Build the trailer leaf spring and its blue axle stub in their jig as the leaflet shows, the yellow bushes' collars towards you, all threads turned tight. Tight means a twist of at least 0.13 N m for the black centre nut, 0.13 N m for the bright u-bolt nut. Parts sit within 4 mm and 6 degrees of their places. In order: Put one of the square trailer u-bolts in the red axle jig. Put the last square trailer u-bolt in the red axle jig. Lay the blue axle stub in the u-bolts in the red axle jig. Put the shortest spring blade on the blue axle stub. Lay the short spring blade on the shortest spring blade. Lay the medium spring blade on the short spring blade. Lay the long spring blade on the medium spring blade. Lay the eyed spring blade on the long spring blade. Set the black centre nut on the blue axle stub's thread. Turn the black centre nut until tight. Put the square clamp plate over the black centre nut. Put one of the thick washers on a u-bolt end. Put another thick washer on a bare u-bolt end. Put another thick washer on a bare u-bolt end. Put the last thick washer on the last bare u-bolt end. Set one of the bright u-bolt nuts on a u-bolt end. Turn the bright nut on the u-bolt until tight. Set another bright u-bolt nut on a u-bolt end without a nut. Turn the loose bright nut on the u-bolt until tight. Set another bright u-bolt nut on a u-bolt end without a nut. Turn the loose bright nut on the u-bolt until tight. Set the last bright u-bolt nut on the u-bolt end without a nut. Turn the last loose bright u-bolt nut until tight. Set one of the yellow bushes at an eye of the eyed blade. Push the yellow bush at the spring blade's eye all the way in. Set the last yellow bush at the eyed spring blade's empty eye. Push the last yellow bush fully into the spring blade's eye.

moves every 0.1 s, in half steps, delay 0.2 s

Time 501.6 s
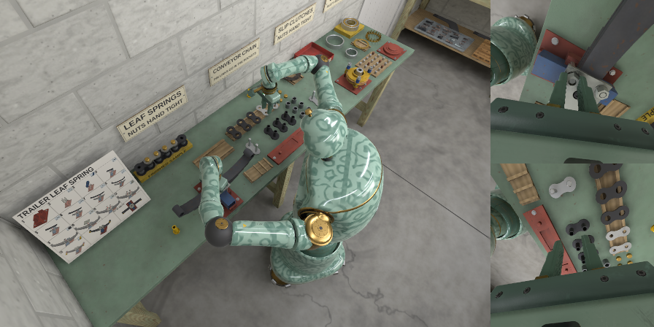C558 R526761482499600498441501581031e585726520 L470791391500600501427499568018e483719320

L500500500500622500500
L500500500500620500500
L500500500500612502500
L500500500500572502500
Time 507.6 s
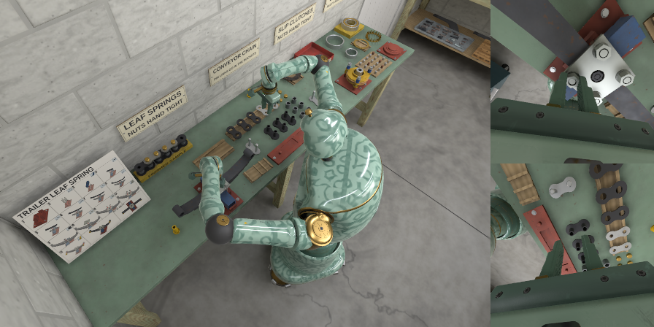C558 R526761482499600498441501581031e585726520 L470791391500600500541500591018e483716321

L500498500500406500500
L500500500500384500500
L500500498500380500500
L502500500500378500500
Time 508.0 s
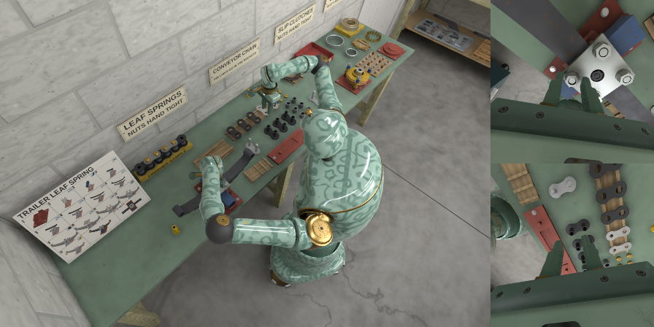C558 R526761482499600498441501581031e585726520 L470791391500600500504500600029e483717321

L500498500500378500500
L500498500500378500500e499504496
L500498500500380502500
L502500500500380502500
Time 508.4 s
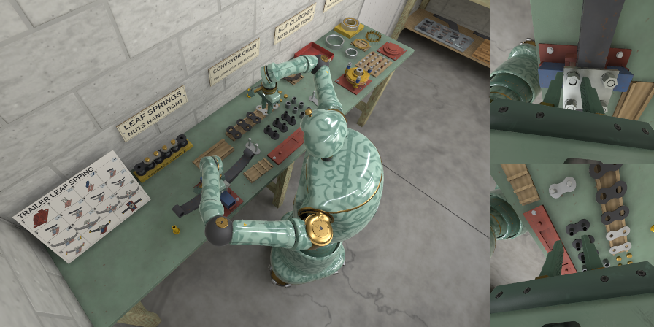C558 R526761482499600498441501581031e585726520 L470791391501600500426500568029e483719320

L502500500500378500500
L502500498500378500500
L500498498500380500500
L500498500500380500500
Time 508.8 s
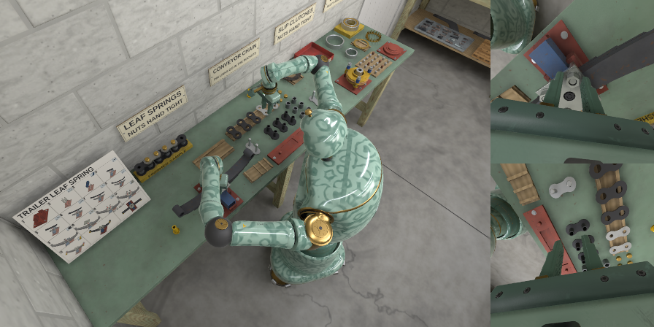C558 R526761482499600498441501581031e585726520 L470791391500600501401500487029e482721319

L502500500500378500500
L502500500500378500500
L502500500500378500500
L500498500500380500500
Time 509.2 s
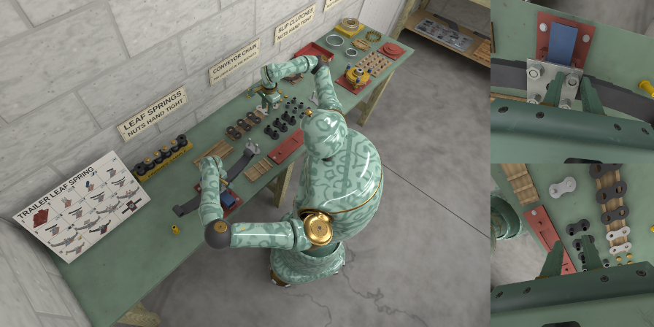C558 R526761482499600498441501581031e585726520 L470791391500600501446501416029e482725319

L500498500500380500500
L502500500500378500500
L502500500500378500500
L502500500500380500500
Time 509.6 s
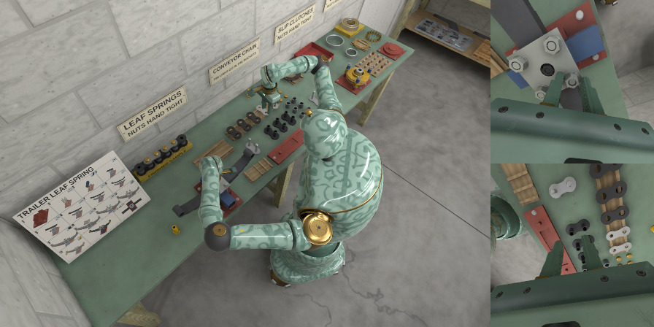C558 R526761482499600498441501581031e585726520 L470791391500600501530501405029e481728318

L500498500500380500500
L500498500500380500500
L502500498500386500500
L502500498500426500500
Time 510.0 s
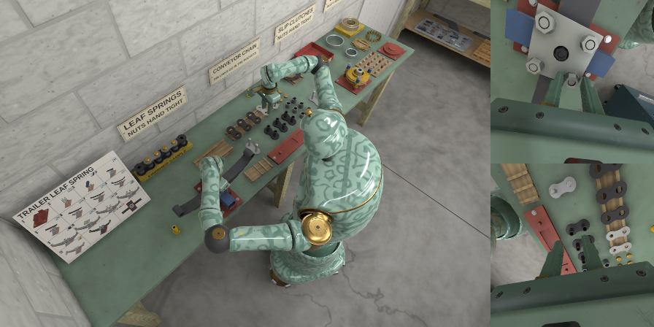C558 R526761482499600498441501581031e585726520 L470791391500600501592500462029e481733317

hold
L500498500500496500500
hold
L502500502500508500471
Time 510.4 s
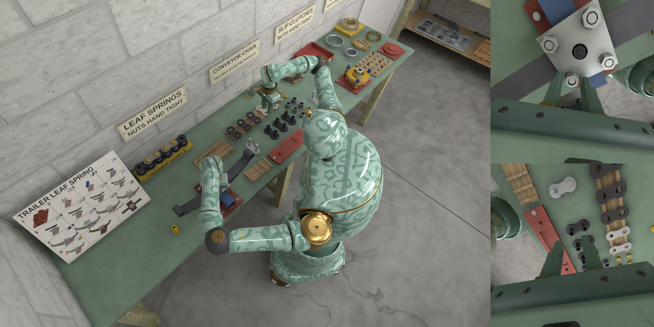C558 R526761482499600498441501581031e585726520 L470791391500600501600500504029e481735317

L502500502500548500500
L502500502500594498500
L502500502500618500500
L502500500500622500500
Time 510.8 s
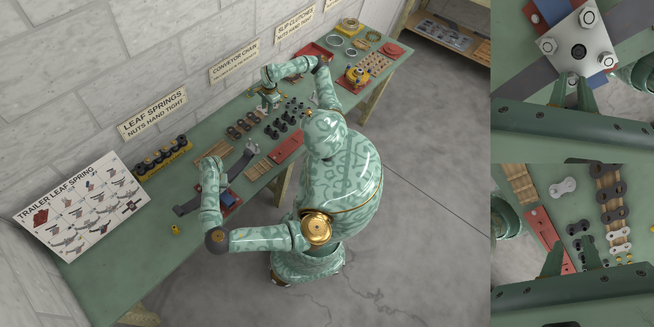C558 R526761482499600498441501581031e585726520 L470791391500600501598500482018e481733318

L502500500500622500500
L502500500500622500500
L502500500500622500500
L502500500500620500500
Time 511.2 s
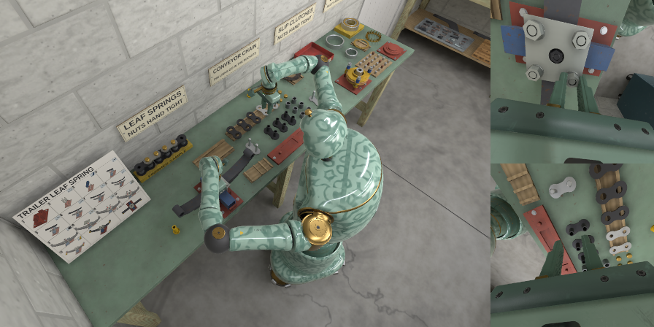C558 R526761482499600498441501581031e585726520 L470791391500600501550501413018e481729318

L502500500500620500500
L502500500500622500500
L502500500500622500500
L502500500500620500500
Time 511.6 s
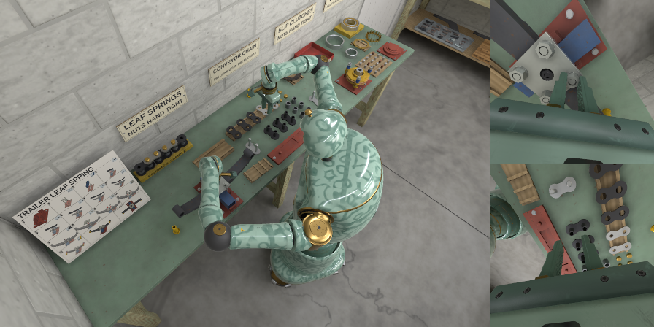C558 R526761482499600498441501581031e585726520 L470791391501600501466501406018e481725319

L502500500500620500500
L502500500502622500500
L502500500502622500500
L502500500500622500500
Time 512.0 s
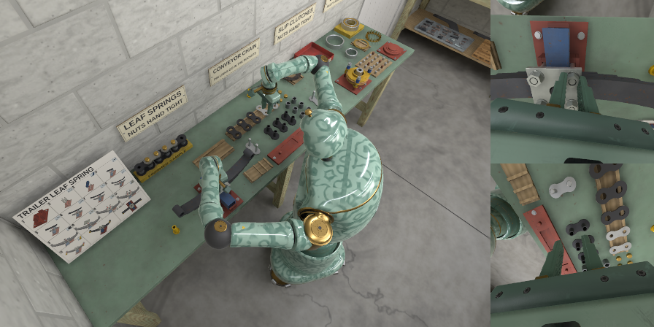C558 R526761482499600498441501581031e585726520 L470791391501600500406501466018e482722319

L502500500502622500500
L502500500502620500500
L502500500500620500500
L502500500500622500500
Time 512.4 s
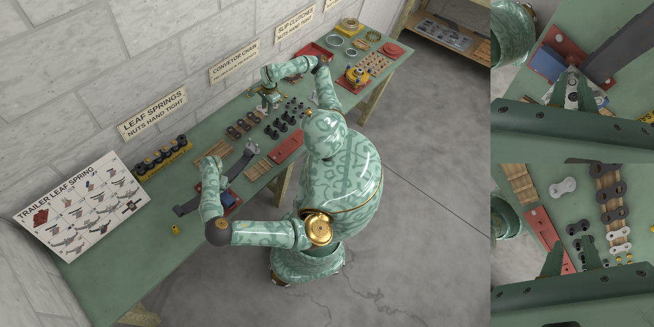C558 R526761482499600498441501581031e585726520 L470791391500600501414500551018e482720320

L502500500502622500500
L502500500502620500500
L502500500500620500500
L502500500500614500500
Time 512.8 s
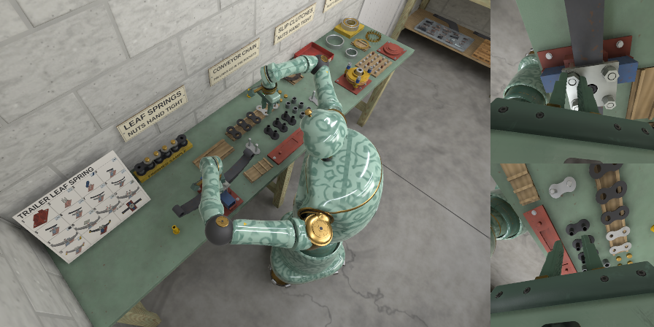C558 R526761482499600498441501581031e585726520 L470792391500600501483500599018e483718321

L502500500502574500500
L502500500500522500511
L502500500500458500500
L502500500500410500500
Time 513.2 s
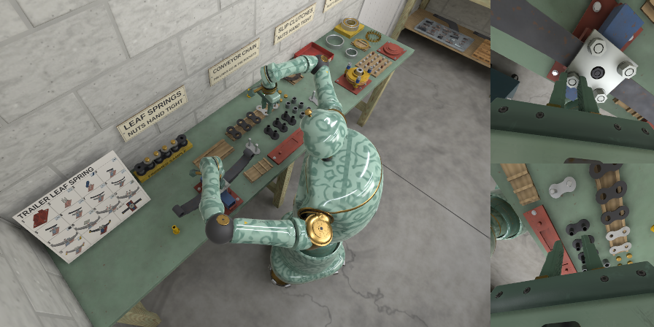C558 R526761482499600498441501581031e585726520 L470792391500600501546499589018e483716321

L502500500500388500500
L502500500500382500500e500502498
L500500500500382500500
L500498500500384500500
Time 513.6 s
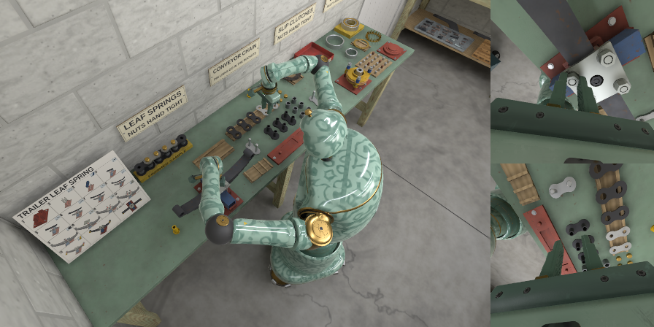C558 R526761482499600498441501581031e585726520 L470792391500600500486500599029e483718321

L500500500500384500500
L500500500500384500500
L500498500500382500500
L502498500500382500500
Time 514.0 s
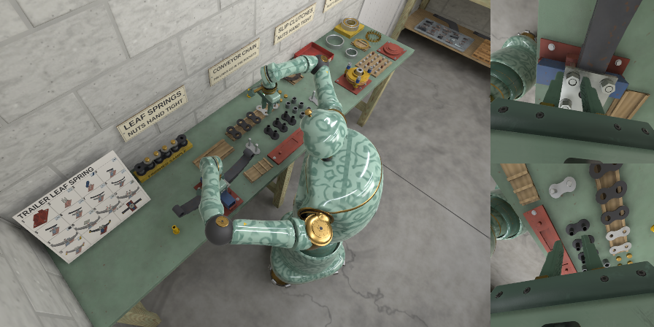C558 R526761482499600498441501581031e585726520 L470792391501600500417500556029e482719320

L502500500500384502500
L502500498500384502500
L500498500500384500500
L500498500500384500500
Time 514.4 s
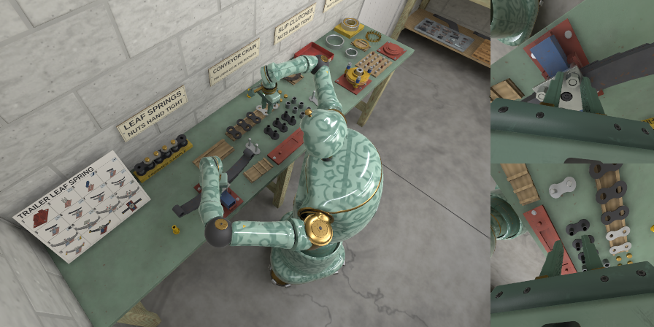C558 R526761482499600498441501581031e585726520 L470792391500600501403500475029e482722319

L502500500500384500500
L502500500500384500500
L502500500500384500500
L500498500500384500500
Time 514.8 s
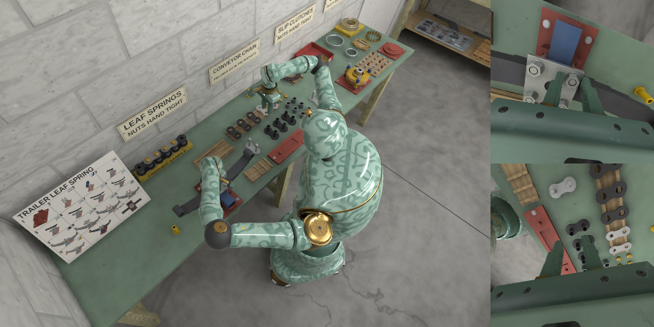C558 R526761482499600498441501581031e585726520 L470792391500600501454501411029e482725319

L500498500500384500500
L500500500500392498500
L500500500500430500500
L502500498500472500500
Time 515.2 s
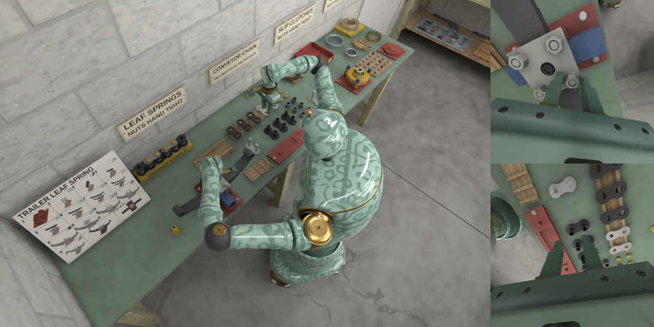C558 R526761482499600498441501581031e585726520 L470791391500600501535501406029e481728318

hold
hold
L500498500500548500471
L500498500498594500500
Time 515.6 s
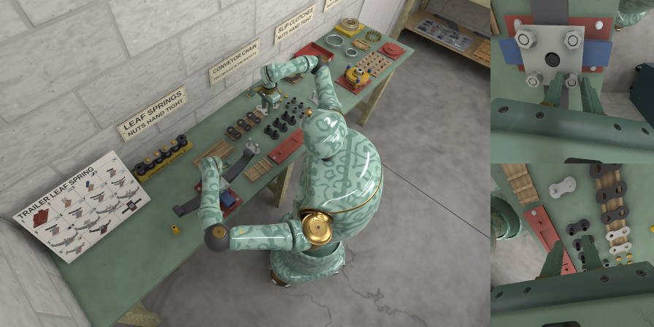C558 R526761482499600498441501581031e585726520 L470792391500600501554501416029e481729318

L500498500500616500500
L500498500500616500500
L500498500500616500500
L500498500500616502500
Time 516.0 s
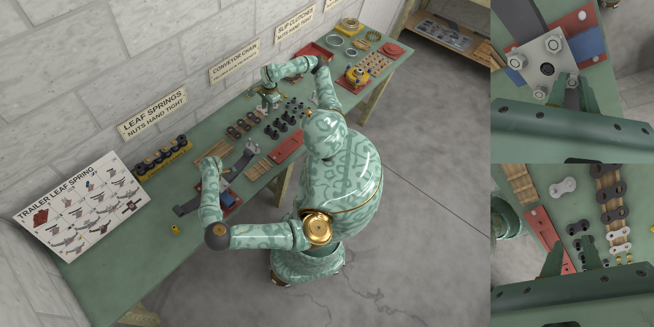C558 R526761482499600498441501581031e585726520 L470792391501600501493501400021e481726319

L500498500500616502500
L500498500500618500500
L500498500500618500500
L500498500500616500500
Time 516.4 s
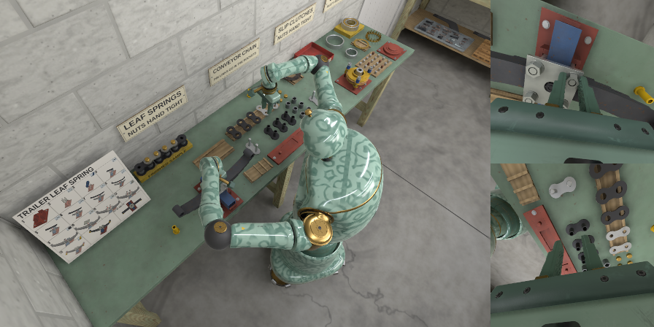C558 R526761482499600498441501581031e585726520 L470792391500600501421501438021e482723319

L500498500500616500500
L500498500500616500500
L500498500500616500500
L500498500500616500500
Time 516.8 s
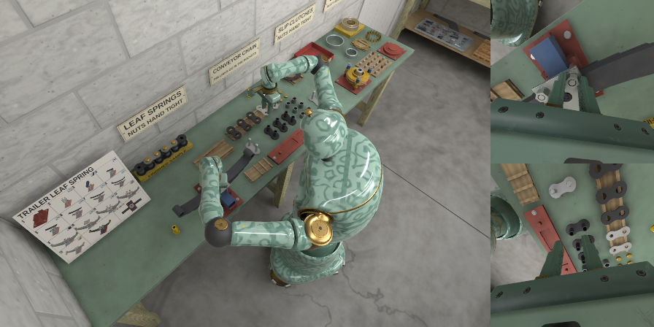C558 R526761482499600498441501581031e585726520 L470792391500600500402500517021e482720320

L502498500500616500500
L502498500500616500500
L502498500500616500500
L502498500500616500500
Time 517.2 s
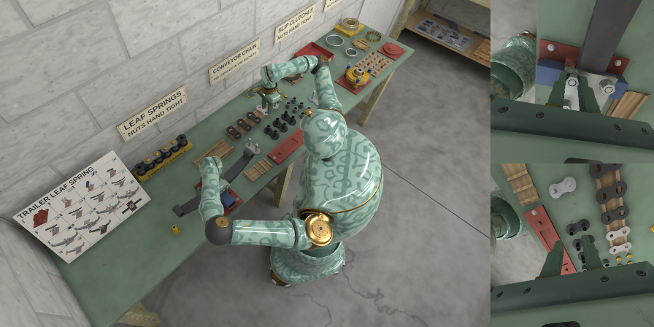C558 R526761482499600498441501581031e585726520 L470792391500600500447500585021e483718321

L502498500500618500500
L502498500500610500500
L500498500500476500500
hold
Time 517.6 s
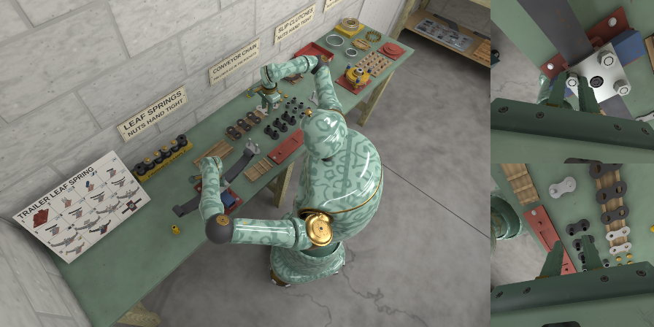C558 R526761482499600498441501581031e585726520 L470792391500600500527500596021e483717321

hold
hold
hold
L500500500500512500500
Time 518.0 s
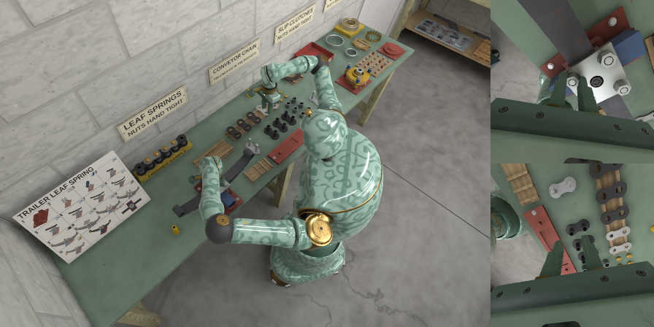C558 R526761482499600498441501581031e585726520 L470792391500600500506500600018e483717321

L500500500500522500500
L500500500500518500500
hold
hold
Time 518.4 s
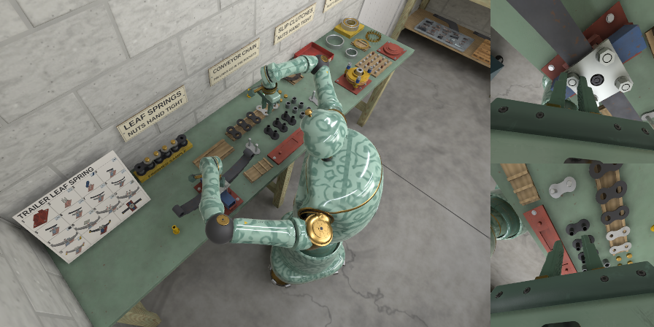C558 R526761482499600498441501581031e585726520 L470792391500600500516500599018e483717321

L502500500500516500500
L502500500500532500500
L500498500500540500500
L500498500500538500500
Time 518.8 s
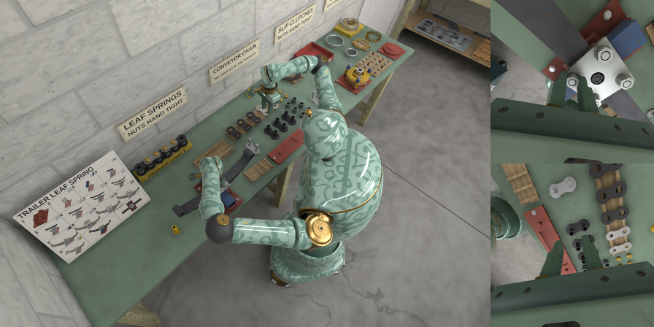C558 R526761482499600498441501581031e585726520 L470792391500600500527500596018e483717321

L500498500500526500500
hold
hold
hold
